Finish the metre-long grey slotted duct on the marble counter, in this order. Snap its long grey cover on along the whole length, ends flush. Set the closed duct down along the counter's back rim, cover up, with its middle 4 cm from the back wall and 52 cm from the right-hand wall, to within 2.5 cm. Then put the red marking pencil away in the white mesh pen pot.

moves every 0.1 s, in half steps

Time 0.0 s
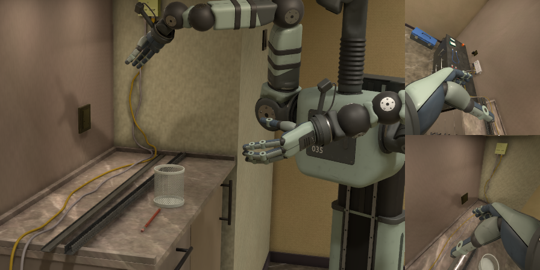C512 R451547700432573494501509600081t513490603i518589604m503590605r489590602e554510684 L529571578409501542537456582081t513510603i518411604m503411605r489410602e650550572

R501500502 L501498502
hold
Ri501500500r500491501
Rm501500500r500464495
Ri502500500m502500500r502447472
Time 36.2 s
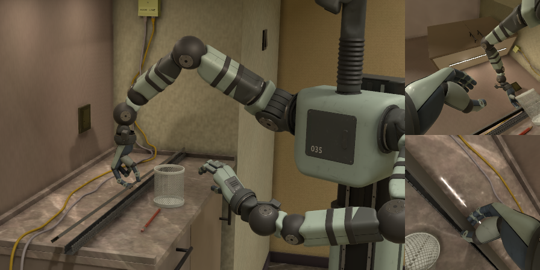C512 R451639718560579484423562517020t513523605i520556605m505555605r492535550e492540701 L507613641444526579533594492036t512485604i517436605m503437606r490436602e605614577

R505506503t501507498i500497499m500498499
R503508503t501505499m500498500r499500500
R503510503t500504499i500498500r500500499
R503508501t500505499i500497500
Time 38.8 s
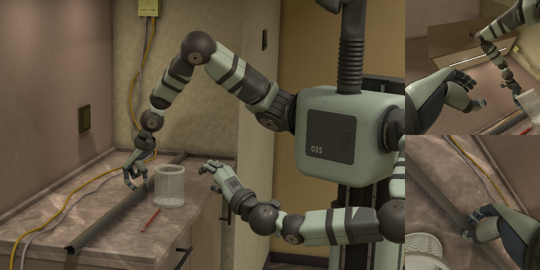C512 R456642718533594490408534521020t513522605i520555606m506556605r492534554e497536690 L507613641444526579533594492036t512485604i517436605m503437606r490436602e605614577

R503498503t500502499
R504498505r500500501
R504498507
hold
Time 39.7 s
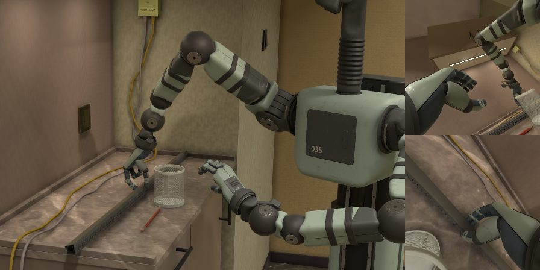C512 R456642720533594490408534521020t513522605i520555606m506556605r492534555e497536691 L507613641444526579533594492036t512485604i517436605m503437606r490436602e605614577

R510498499500498494500t500501500i500499500m500499500
R508498498498498486500t500499500i500501500m500501500
R502496499495500476500t500499500
R499496503493500471500t500498500i500502500m500502500
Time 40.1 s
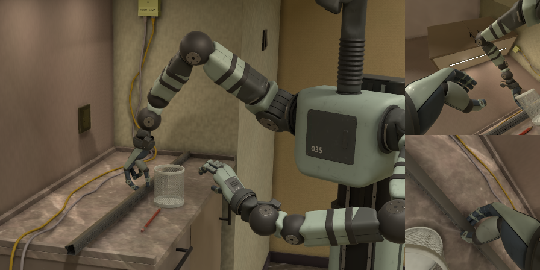C512 R457642719542590488412544520022t513521605i520556606m506556606r492534555e496537693 L507613640444526579533594492036t512485604i517436605m503437606r490436602e605614577

R499496503492500469500i500502500m500502500
R500498500493500471500t500498500i500503500m500503500
R498498501493500471500t500501500i500500499m500500499
R498498501494500475500i500499500m500499500r500500501
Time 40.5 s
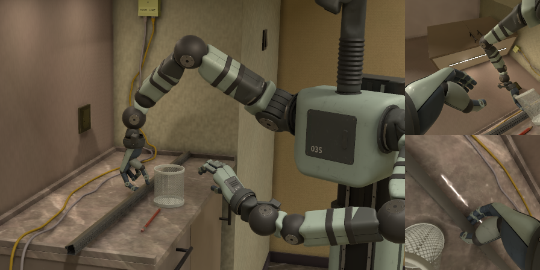C512 R457641719561578484424563516026t513520605i520559605m506559605r492534555e492540700 L507613641444526579533594492036t512485604i517436605m503437606r490436602e605614577

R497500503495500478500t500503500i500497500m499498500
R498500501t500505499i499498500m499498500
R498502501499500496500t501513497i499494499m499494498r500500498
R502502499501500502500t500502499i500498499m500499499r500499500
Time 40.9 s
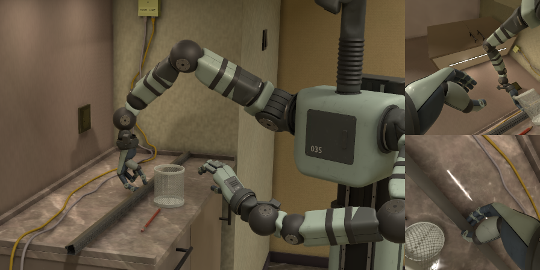C512 R456641720568571483431571515020t513524604i520556605m505557605r492534555e490543704 L507613641444526579533594492036t512485604i517436605m503437606r490436602e605614577

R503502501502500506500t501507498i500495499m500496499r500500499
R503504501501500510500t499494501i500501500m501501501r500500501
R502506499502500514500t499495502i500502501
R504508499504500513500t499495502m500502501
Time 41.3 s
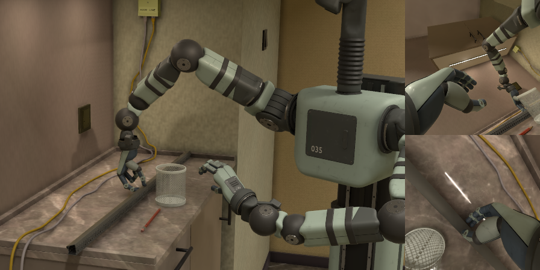C512 R455642720565574483428567516015t513526604i520553605m505554605r492534555e490542702 L507613640444526579533594492036t512485604i517436605m503437606r490436602e605614577

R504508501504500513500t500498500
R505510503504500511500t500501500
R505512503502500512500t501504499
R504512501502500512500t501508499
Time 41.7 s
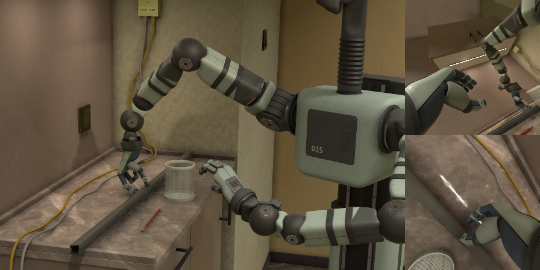C512 R455643720558580485421560517029t512513606i520555606m505555605r492534555e491542700 L507613640444526579533594492036t512485604i517436605m503437606r490436602e605614578

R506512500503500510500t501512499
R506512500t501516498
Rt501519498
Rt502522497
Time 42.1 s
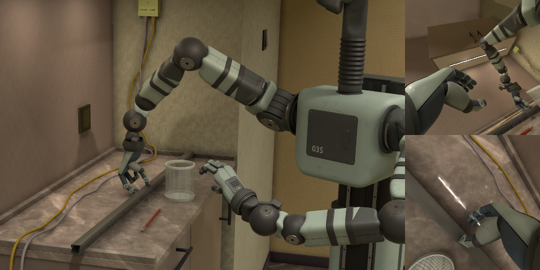C512 R455644719555582486420557518031t512511605i520555606m505555605r492534555e492541698 L507613640444526579533594492036t512485604i517436605m503437606r490436602e605614578

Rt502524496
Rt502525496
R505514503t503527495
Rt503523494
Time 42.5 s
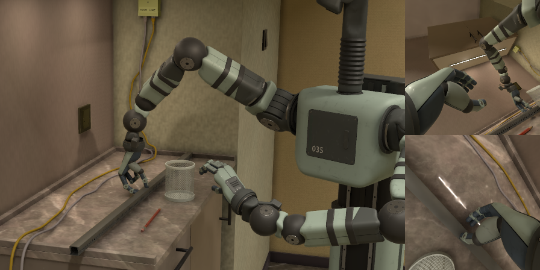C512 R455644719555582486420557518024t512518605i520555606m505555605r492534555e492541698 L507613640444526579533594492036t512485604i517436605m503437606r490436602e605614578

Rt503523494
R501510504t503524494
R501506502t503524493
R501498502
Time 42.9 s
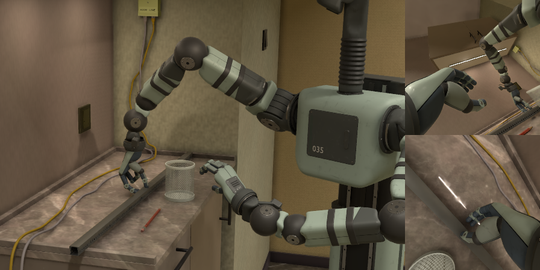C512 R456643719555582486420557518021t512522605i520555606m505555605r492534555e492541698 L508613640444526579533594492036t512485604i517436605m503437606r490436602e605614578

R501488502500500506500t503523493i500499500
R504484501504500511500t503515494i500503500m500503500
R510482497508500520500t502504497i500507500m500507500
R515480495513498527500t500492501i500508500m500508500
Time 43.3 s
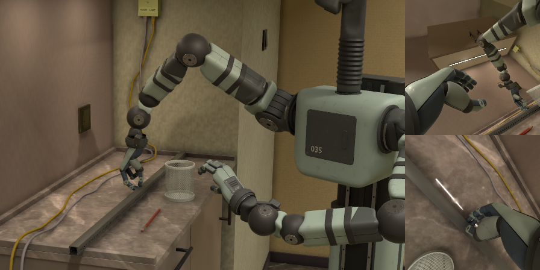C512 R456641720551585487417553519005t515539600i520557606m505557605r492534555e495537694 L507613641444526579533594492036t512485604i517436605m503437606r490436602e605614578

R518480492515498533500t498480505i500505500m500505500
R519484494517498534500t498480505
R517492495517498534500e528500437
R517498493517498534500t499493501
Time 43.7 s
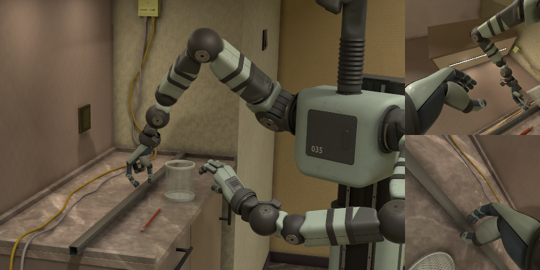C512 R458638718527596500406526522032t513519605i520563606m505563605r492534555e502534682 L507612640444526579533594492036t512485604i517436605m503437606r490436602e605614577

R515502493517498534500t500497500
R513502494515498529500
R511502496510500520500
R508502498505500511500
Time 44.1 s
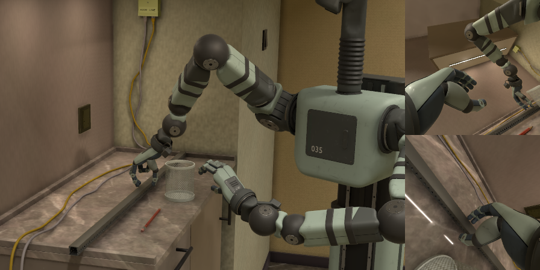C512 R460639718507599510403504523035t513516605i520563606m505563605r492534555e506537672 L507613640444526579533594492036t512485604i517436605m503437606r490436602e605614578

hold
hold
hold
R503498501
R501498502501500502500
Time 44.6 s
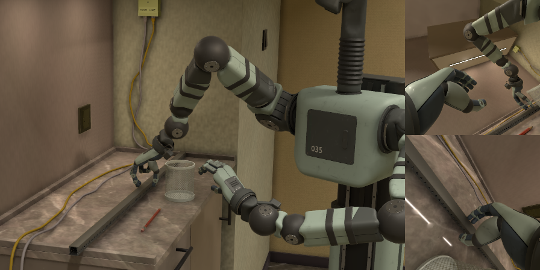C512 R460639718505599511403502523035t513516605i520563606m505563605r492534555e506538671 L507613641444526579533594492036t512485604i517436605m503437606r490436602e605614578

R497500503501500504500
R492502502502498506500
R490506503502498506500
R491510505500498506500
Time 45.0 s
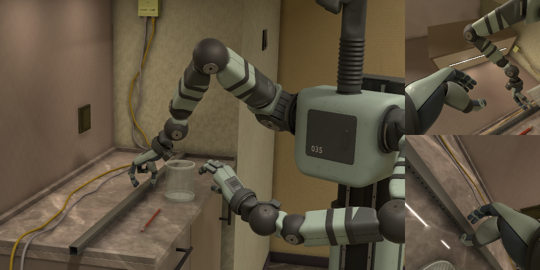C512 R459640718502599512403499522035t513516605i520563606m505563605r492534555e505540670 L507613641444526579533594492036t512485604i517436605m503437606r490436602e605614578

R495516506501498504500
R499520504
R503518501
R503514501
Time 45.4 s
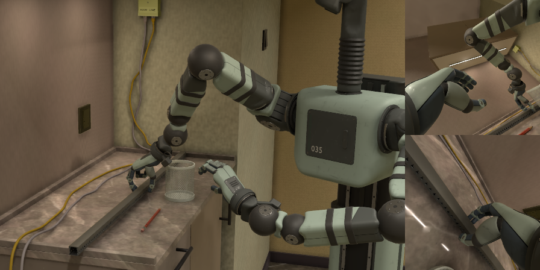C512 R457644719500599513402497521035t513516605i520563606m505563605r492534555e502543670 L507613641444526579533594492036t512485604i517436605m503437606r490436602e605614578

hold
R503500501
Rt500501500i500499500m500499500
Rt500504500i500495500m500496500
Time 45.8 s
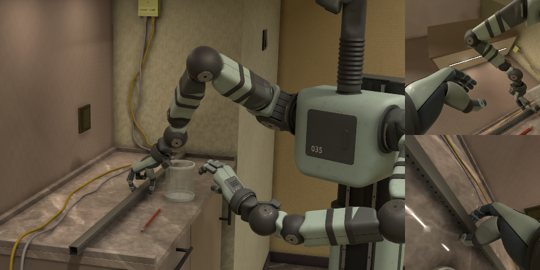C512 R457645719500599513402497521034t513516605i520563606m505563605r492534555e502544671 L507613641444526579533594492036t512485604i517436605m503437606r490436602e605614578

Rt500505500i500494500m500495500
Rt500505500i500494500m500495500
Rt500504500i500494500m500495500
Rt500504500i500494500m500495500
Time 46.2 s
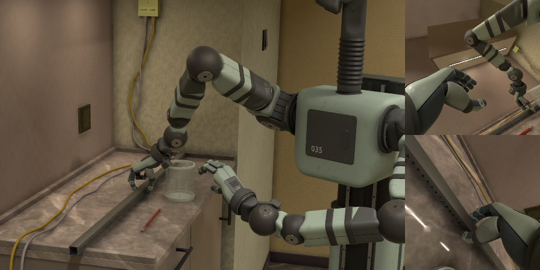C512 R457645719500599513402497522021t513522605i520555606m505556605r492534555e502544671 L507613641444526579533594492036t512485604i517436605m503437606r490436602e605614578

Rt500504500i500493500m500495500
Rt500504500i500493500m500495500
Rt500499500i500499499m500494500
Rt500503499i499496498m500499499
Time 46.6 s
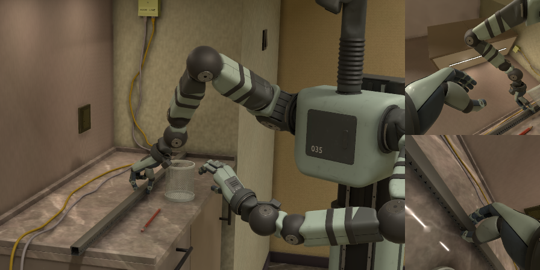C512 R457645719500599513402497521017t513521605i520552606m505551606r492534555e502544670 L507613641444526579533594492036t512485604i517436605m503437606r490436602e605614578

Rt501513497i499493498m500497498r500500499
Rt502521493i498490497m500494496r500500497
Rt502524492i498488496m500491496
Ri498487495
Rr500500498
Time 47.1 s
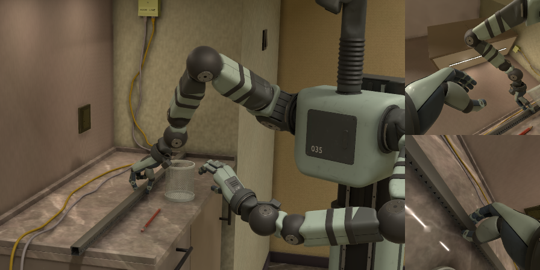C512 R457645719500599513402497522014t513524605i521551606m506551605r492534552e502544670 L507613641444526579533594492036t512485604i517436605m503437606r490436602e605614578

Rm499491496r500500498
Rr500500498
hold
Rr500500498
R502494499
R499490498
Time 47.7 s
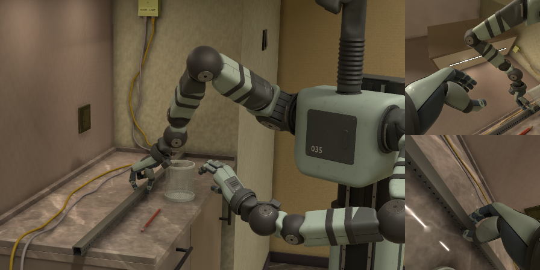C512 R457645719500599513402497522014t513524605i521551606m506551605r492534549e502544670 L507613641444526579533594492036t512485604i517436605m503437606r490436602e605614578

R497486497r500501498
R494480494
R489476493
R482470489
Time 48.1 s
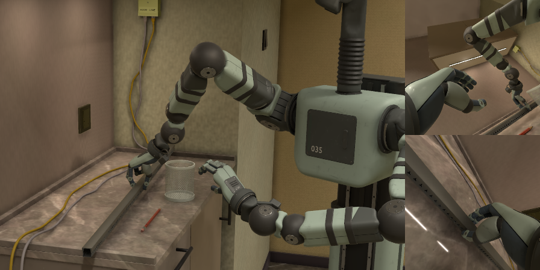C512 R455641718500599513402497521014t512524605i521550606m506552605r492535547e504542670 L507613641444526579533594492036t512485604i517436605m503437606r490436602e605614578

R475468487t504523492i497488496r500501499
R466466485499502503500
R458466488
R448466489
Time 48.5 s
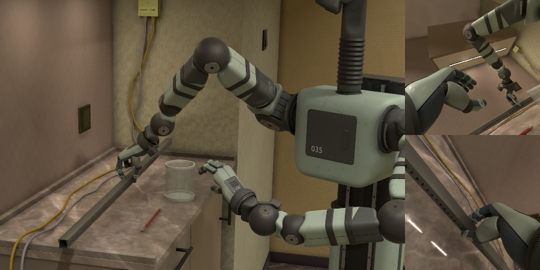C512 R446634715499599512403496522014t512524605i520551606m506552605r492536546e506539670 L507613640444526579533594492036t512485604i517436605m503437606r490436602e605614578

R441468491
R434474497
R428480504501502502500
R425488509
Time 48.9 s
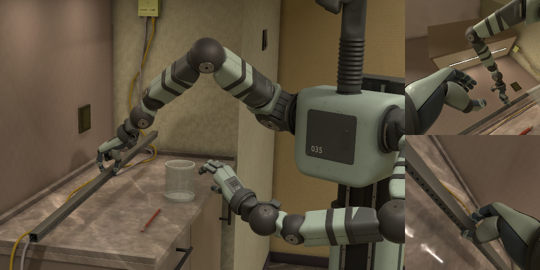C512 R431630714499599513403496523014t512524605i520551606m506552605r492536546e503539673 L507613641444526579533594492036t512485604i517436605m503437606r490436602e605614578

R423492514e460532525
R422496520
R426500523
R432504525
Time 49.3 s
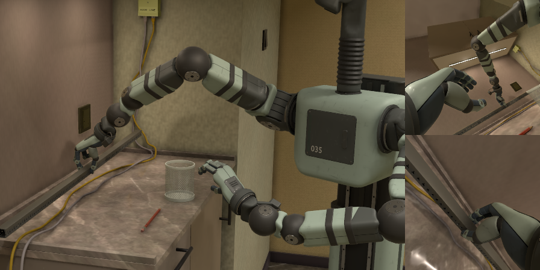C512 R414630718499599513403496523014t513524605i520551606m506552605r492536546e495545680 L507613641444526579533594492036t512485604i517436605m503437606r490436602e605614577

R441508525
R451510524
R460514525
R470516524
